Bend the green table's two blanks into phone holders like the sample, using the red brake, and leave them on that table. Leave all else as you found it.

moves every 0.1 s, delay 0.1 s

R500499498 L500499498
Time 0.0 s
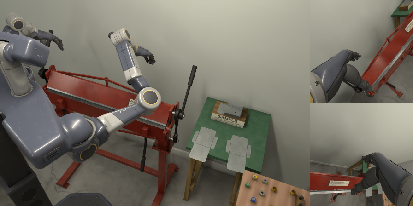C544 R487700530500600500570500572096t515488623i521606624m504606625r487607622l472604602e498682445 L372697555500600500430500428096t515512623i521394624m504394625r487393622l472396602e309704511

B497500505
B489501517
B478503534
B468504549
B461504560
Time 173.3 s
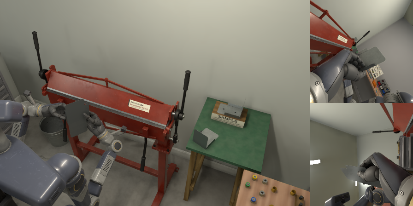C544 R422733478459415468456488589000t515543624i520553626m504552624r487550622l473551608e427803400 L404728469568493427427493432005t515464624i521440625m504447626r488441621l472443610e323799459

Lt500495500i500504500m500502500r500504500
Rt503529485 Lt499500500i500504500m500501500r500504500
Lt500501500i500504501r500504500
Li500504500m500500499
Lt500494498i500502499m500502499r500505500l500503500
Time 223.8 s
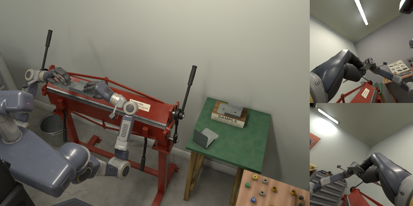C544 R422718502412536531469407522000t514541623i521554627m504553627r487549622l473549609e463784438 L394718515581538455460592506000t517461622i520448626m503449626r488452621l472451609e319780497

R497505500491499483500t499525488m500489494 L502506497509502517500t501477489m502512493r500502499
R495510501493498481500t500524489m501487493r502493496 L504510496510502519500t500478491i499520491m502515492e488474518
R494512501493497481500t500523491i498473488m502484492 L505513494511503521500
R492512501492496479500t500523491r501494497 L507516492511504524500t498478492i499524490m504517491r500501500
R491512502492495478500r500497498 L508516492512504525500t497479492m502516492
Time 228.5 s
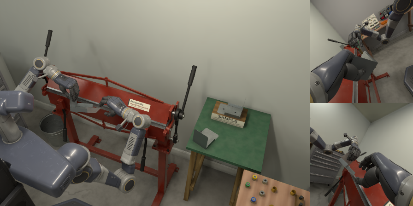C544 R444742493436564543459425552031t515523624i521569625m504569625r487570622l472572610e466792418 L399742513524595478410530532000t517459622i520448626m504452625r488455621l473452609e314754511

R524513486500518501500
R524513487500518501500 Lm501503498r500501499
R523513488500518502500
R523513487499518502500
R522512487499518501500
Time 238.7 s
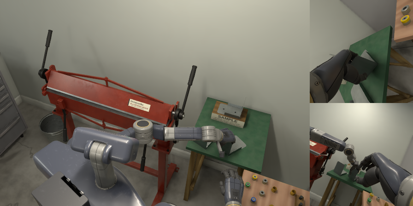C544 R578756406495561579523424560030t515524625i521569625m504569625r487570622l472572610e528802340 L598787475506595530405515471028t515475624i521431625m504432626r488432622l472429610e491742459

L499483500
L499476499
L498472500
L498471499
L495471497
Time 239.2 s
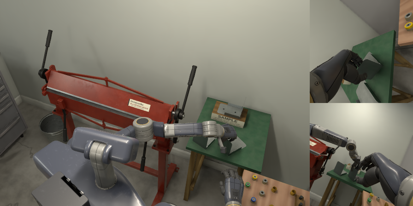C544 R578756406495561579523424560030t515524625i521569625m504569625r487570622l472572610e528802340 L598776475506595530405515471028t515475624i521431625m504432626r488432622l472429610e492737460

L492471494
L485471489e492487510
L478473483
L473475479i500501500
L472478477
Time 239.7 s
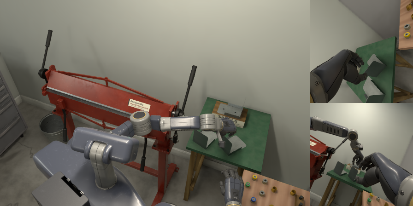C544 R578756406495561579523424560030t515524625i521569625m504569625r487570622l472572610e528802340 L591761469506595530405515471028t515475624i521431625m504432626r488432622l472429610e487731466

L477484482
L485490489
L493495495
L497498498
hold
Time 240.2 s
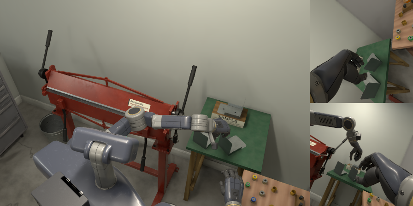C544 R578756406495561579523424560030t515524625i521569625m504569625r487570622l472572610e528802340 L583754462506595530405515471027t515475624i521432625m504432626r488432622l472429610e484730468

hold
hold
hold
L499500500
hold
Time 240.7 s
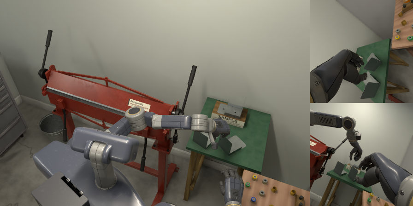C544 R578756406495561579523424560030t515524625i521569625m504569625r487570622l472572610e528802340 L583754462506595530405515471027t515475624i521432625m504432626r488432622l472429610e484730468

L499500500
hold
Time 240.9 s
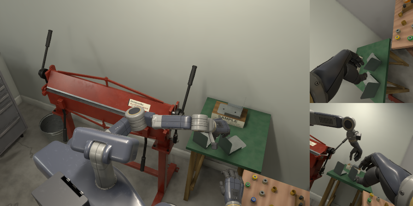C544 R578756406495561579523424560030t515524625i521569625m504569625r487570622l472572610e528802340 L583755462506595530405515471027t515475624i521432625m504432626r488432622l472429610e484730468

hold
hold
hold
hold
hold
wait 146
done
